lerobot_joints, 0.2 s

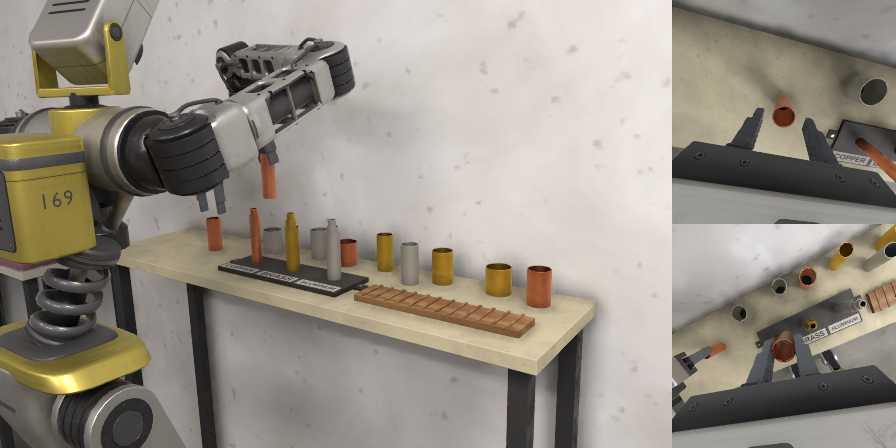R joints 110 7 -88 86 -87 96 -88, 455 25 245, 28 -7 -96, -23 -97 1, 28. L joints 91 52 -91 92 -93 85 -141, 504 272 106, 11 0 -99, -2 -100 0, 54. Torso joints 415. Base. Camera -481 -879 393, 77 60 -22, 61 -79 -4
{"right_j1.pos": 110.3, "right_j2.pos": 7.0, "right_j3.pos": -88.5, "right_j4.pos": 86.1, "right_j5.pos": -87.1, "right_j6.pos": 96.4, "right_j7.pos": -88.0, "right_grip.pos": 25, "left_j1.pos": 91.4, "left_j2.pos": 51.8, "left_j3.pos": -90.9, "left_j4.pos": 92.2, "left_j5.pos": -92.9, "left_j6.pos": 85.3, "left_j7.pos": -140.7, "left_grip.pos": 50, "t1.pos": 414.5, "forward.pos": 0.0, "left.pos": 0.0, "turn_left.pos": 0.0}

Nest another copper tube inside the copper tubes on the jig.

{"right_j1.pos": 109.7, "right_j2.pos": 0.7, "right_j3.pos": -88.4, "right_j4.pos": 80.8, "right_j5.pos": -87.8, "right_j6.pos": 95.2, "right_j7.pos": -88.5, "right_grip.pos": 0, "left_j1.pos": 91.5, "left_j2.pos": 51.8, "left_j3.pos": -90.9, "left_j4.pos": 92.3, "left_j5.pos": -93.0, "left_j6.pos": 85.3, "left_j7.pos": -140.5, "left_grip.pos": 50, "t1.pos": 414.6, "forward.pos": 0.0, "left.pos": 0.0, "turn_left.pos": 0.0}
